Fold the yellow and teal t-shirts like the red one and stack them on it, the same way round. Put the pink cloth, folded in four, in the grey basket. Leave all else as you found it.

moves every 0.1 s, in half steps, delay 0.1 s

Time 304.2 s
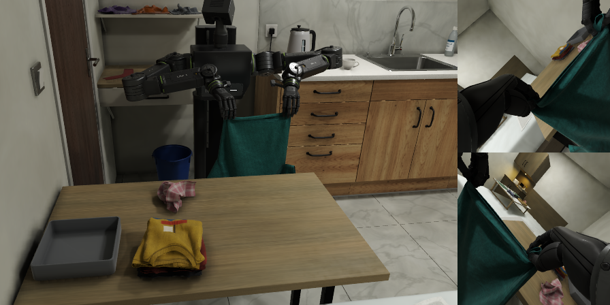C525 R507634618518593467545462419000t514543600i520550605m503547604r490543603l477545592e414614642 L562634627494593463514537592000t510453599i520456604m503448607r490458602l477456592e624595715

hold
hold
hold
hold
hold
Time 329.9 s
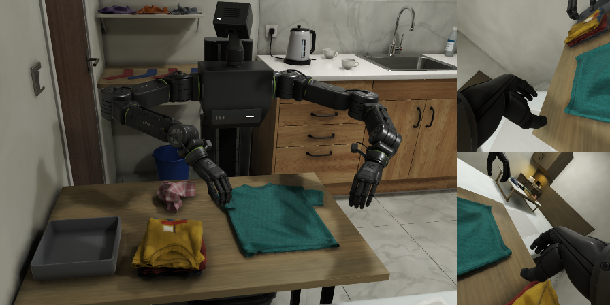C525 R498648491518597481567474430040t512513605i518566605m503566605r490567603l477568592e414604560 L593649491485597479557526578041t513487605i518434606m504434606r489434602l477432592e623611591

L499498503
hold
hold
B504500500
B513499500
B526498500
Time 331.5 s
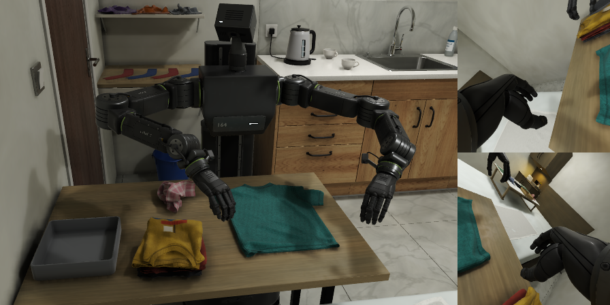C525 R500647472518597481567474430040t512513605i518566605m503566605r490567603l477568592e416603540 L594648471485597479557526578041t513487605i518434606m504434606r489434602l477432592e625611571

hold
hold
R499498504 L494498508
R501502502500498500500 L491500512500502500500
R503504503500494500500 L483500523500506500500
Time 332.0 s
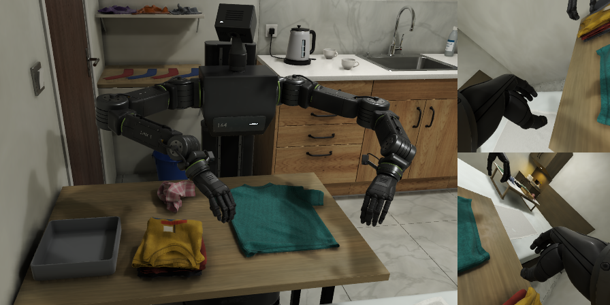C525 R500648471518597481567474430040t512513605i518566605m503566605r490567603l477568592e416604540 L594649471485597479557526578041t513487605i518434606m504434606r489434602l477432592e625611571

R504506505500490500500 L473500537500508500500
R506508506500486500500 L459498552499512503500
R507510508500484500500 L448500565499516503500
R510512509500482500500 L439502574499518503500
R510514509500480500500m500499500r500499500l500499500 L433504581499520503500t500499500l500501500
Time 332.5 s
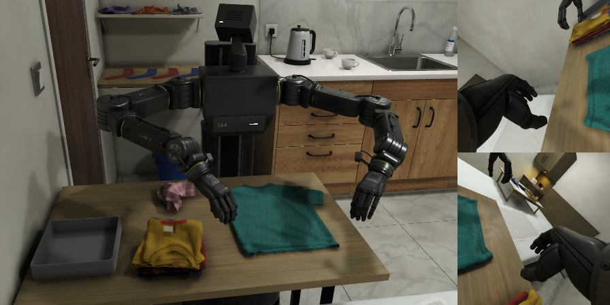C525 R501649472519597483571474435040t512513605i518566605m503566605r490567603l477568592e417604540 L589649478483596479561527575041t513487605i518434606m504434606r489434602l477432592e628611575

R510518509500478500500 L426506585499520503500e524496538
R512518509500476500500e510516492 L423506588499522503500
R512518511500476500500 L422508586499522503500e517496530
R512518511499476498500i500499500 L421508585499522503500i500501500m500501500r500501500
R512520511499478498500 L423510582499522503500
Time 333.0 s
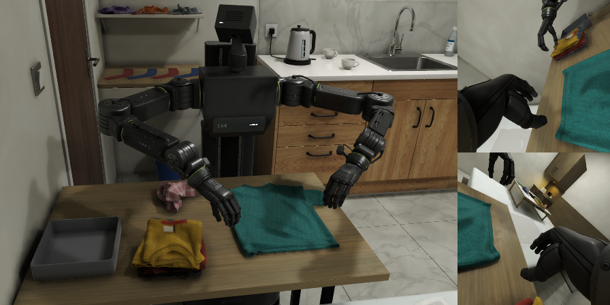C525 R503653473521597486580475446040t512513605i518566605m503565605r490566603l477567592e418607539 L575650493480596480570528566040t513487605i518434606m504434606r489434602l477433592e633610583

R512520511500478500500 L420510581499522503500
R514520510500478500500e514520493 L419512579499522503500
R514522510500476500500t500501500 L419512579499522503500
R514522510498476501500 L419514577499522504500
R515524512500478500500 L418516575499522504500
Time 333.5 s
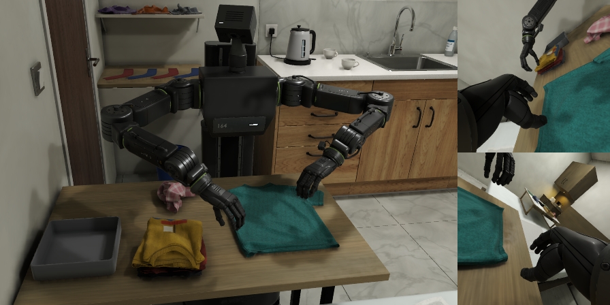C525 R506657475523597489588474459040t512513605i518565605m503565605r490566603l477567592e420612538 L560653509476595482578530555039t513487605i518435606m504435606r489435602l477433592e634611586

R515522512499478498500 L417518573499522504500
R515522512499478498500t500501500i500499500m500499500r500499500l500499500 L417520571499520504500t500499500i500501500r500501500l500501500
R515524512499478498500 L416524569499520504500
R515526512500480500500 L416526568499518504500
R517528511500480500500 L416532568499518504500
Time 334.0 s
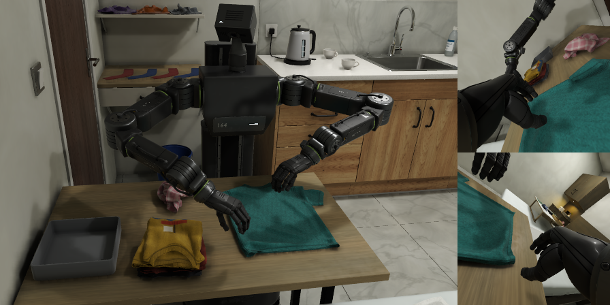C525 R508661477525596493593474473038t512514605i517564605m503564605r490565603l477566592e423617536 L544656523471595485584532543038t513486605i518436606m504435606r489435602l477433592e633612584

R517528513500480500500 L415534566498518505500m500501500
R517528513500478500500 L413538566498518505500
R517528513500478500500 L412538563498518505500
R517528511500480500500 L415540559499518504500
R515526512500482500500 L422538555499516504500t500499500
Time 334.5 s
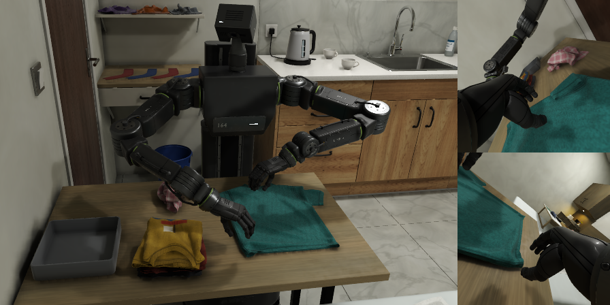C525 R512667479526597496596474486037t513515605i517564605m503564605r490565603l477566592e428622535 L527663535467594488588535532037t513486605i518436606m504436606r489435602l477434592e629618577

R514522510500484500500 L432534547499514503500
R512518509498486501500 L444528539499512503500
R509514507 L459520527
R506508504500494500500 L472514518499506503500
R503504503
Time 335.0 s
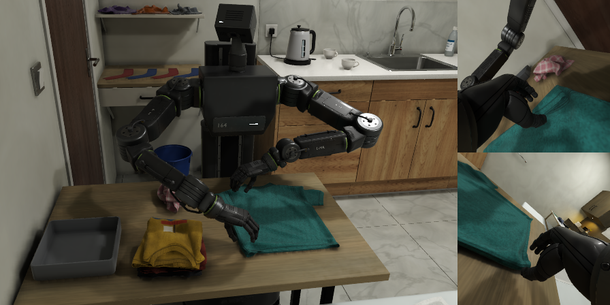C525 R514672480526597499597474497037t513515605i517564605m503564605r490565603l477566592e432626534 L514670544464593491590537524037t513485605i518436606m504436606r489435602l477434592e622628571

R501500502500498500500
L497500503
hold
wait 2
Rt500501500i500499500m500499500r500499499l500499500 L497500503501500497500i500501500r500501500l500501500
R501500502499500503500t500501500r500498500l500498500 L493500505501500496500t500499500m500501500r500502500l500502500
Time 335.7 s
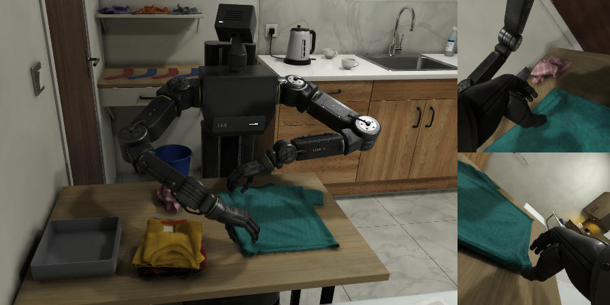C525 R515672481526597499597474498037t513515605i517564605m503564605r490565603l477566592e433626534 L512671545463593491590538522037t513485605i518436606m504436606r489435602l477434592e620630571

R501500502499498504500t500505499i500497499m500498499r500498500 L485500505503498490500i500501500
R501502504501496508500t500502500i500498500m500498500r500498500l500498500 L477502508504498486500t500497500i500502500m500503500r500502500l500502500
R503504503500496511500t500504500i500498500r500498500e519484487 L469506509505496479500t500494499i500503499m500502499
R503508503498494513500t501509499i500495500m500497500r500497500l500497500 L465510508505494473500t500497500i500503500m500503500r500503500l500502500
R505512502500492517500t500501500i500499500m500499500 L461516509508494468500t500495499i500503500m500502500l500502500
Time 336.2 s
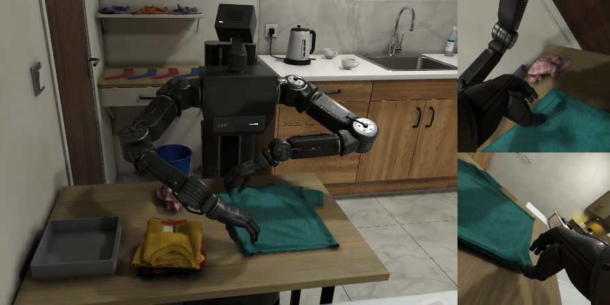C525 R515673481523597500597477500032t513518604i517562605m503562605r490562602l476564592e434625533 L509672546470595492592531524032t513482605i518438605m504438605r490438603l477436592e617631567

R505518502500492517500t500507498i500495499m500497499r500498500 L463522509509494465500t500491498i500505499m500503499l500503500
R504522501500492517500t499497500i500500501m500498500 L467526509510494467500t500499500i500501500m500501500r500501500
R503524503499494515500t500502500i500499500m500499500r500499500 L475530507507496472500t500502500m500501500e436494457
R503524501498494513500t500505500i500497500m500499500 L481530507505498477500
R503524503t500498501i500501500 L487528505504498482500
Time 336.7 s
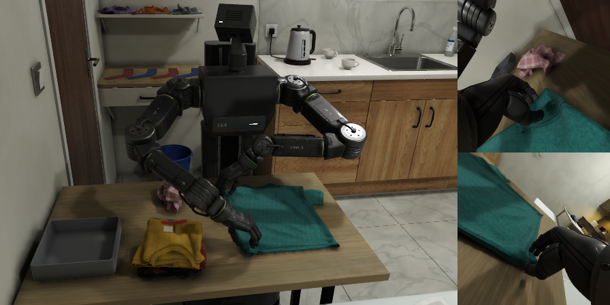C525 R515677481512599500599488505024t513522604i517558606m503559605r490559602l476561592e439623531 L503676547491600498595509529024t513477604i518442605m504441605r490440602l477439592e604632557

R503522503500498506500i500501500 L493522505
R501516502499498504500 L497516503502500493500
L499510503
R501504502
Rm500501500
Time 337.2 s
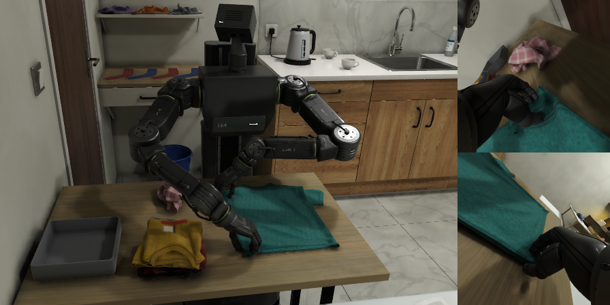C525 R515681481507600500599493507025t513521605i517558605m503558605r490559602l476561592e441624530 L502681547500600500596501529026t513480604i518441605m504442605r490441602l477439592e599632554

hold
Rt500499500 Lt500501501
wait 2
R503500503t500501500i500499500m500498500r500498500l501498500 L498502501t500499500i500501500m500501500r500502500l500502500
Rt500505499i500498500m500499500r500495500l501494500 Lt500493499i500503500r500507500l500506500
R505500502t501515496i500493498m500497499r500495500 L496502501t501484495i500508498m500504499
R505500502t502519494i500491497m500496499r500496500l500495500 L496502501t502475491i500513496m500506498l500505500
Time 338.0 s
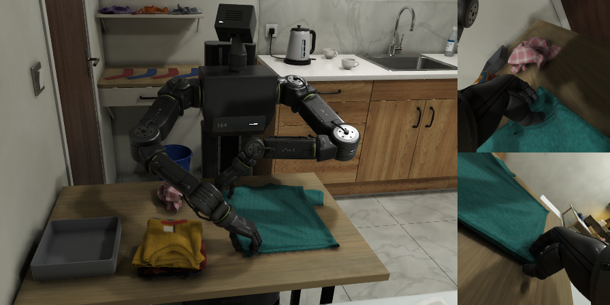C525 R516681481507600500600493507024t512521604i517557605m503558605r490557602l477559592e441624530 L501681547500600499596500529024t513479605i517443605m504443605r490443603l477441592e599632554

R507498502t503523491i500487496m500494498 L496500499t503473488i500515495m500508498r500503500
Rt503521490i500488496m500493498r500498500l500498500 L496500499t502481491l500502500
R505498502t502515493r500498500l500498500 L496498499i499511497m500506499r500502500l500503500
R505498502t502515493i499488496m501495499r500497500l500497500 L494500500t502486493i499512496r500503500l500503500
R505498502m501495499r500497500l500497500 Lt502485492i499513495m500506498r500503500l500504500
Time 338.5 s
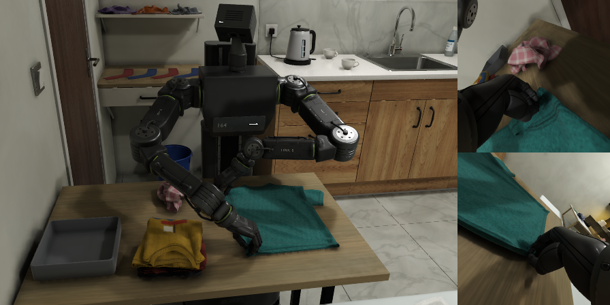C525 R517681481507600500599493507000t514540599i518550603m503551603r490552602l477554592e442625530 L501681547500600500596500529000t514460599i518450604m503449604r490449602l477447592e598632554

R507498502t502515492i499486495r500497500l500497500 L494500500t502484492i499514495m500506498r500503500
Rt502516492i499485495m500494499r500497500l500497500 Lr500503500l500503500
R505498502t502516491r500497500 L494500502
Rm500494498l500498500 L496500501t502486493i500513495r500502500l500502500
R503500503t502515492r500498500l500498500 Lt502488495i500512496m501505499
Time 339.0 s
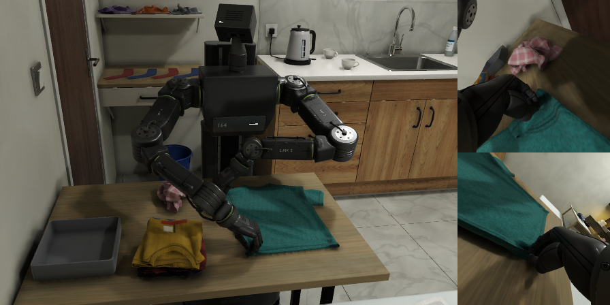C525 R518681481507600500600493507000t514540600i518550605m504549604r490548602l477549592e443625530 L500681547500600500596500529000t513460600i517451605m503451604r490453602l476452592e597632553

Rt502513494i499487495m500495498r500498500 Lt502489495i500511496m501504499
Rt502517491i499484494m500494498 Lt503483491i499515494m501506498r500501500
Rt503519490i499483494l500499500 Lt503481489i499516493m500507497l500501500
Rt503519489i500482493m500493497 Lt503480489r500501500
Rt503520489r500499500l500499500 Li501517493m500507497
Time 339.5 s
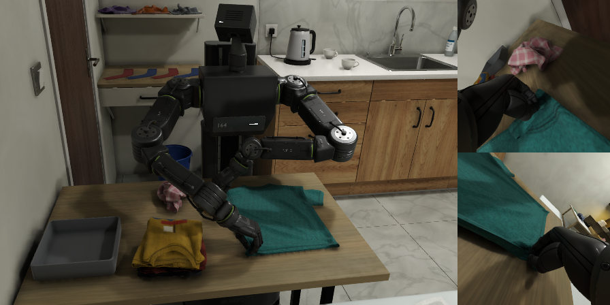C525 R518681481507600500599493507000t513540601i515550605m503549604r490545602l477547592e443625530 L499681547500600500596500529000t512461601i515451605m504452604r490455602l476453592e596632553

Ri501482492l500498500
Rm501493497r500499500 Lr500501500l500501500
Rr500499500 Lm501508497
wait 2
Lt504480489
hold
R503500501
Lt504479488
hold
Lr500501500
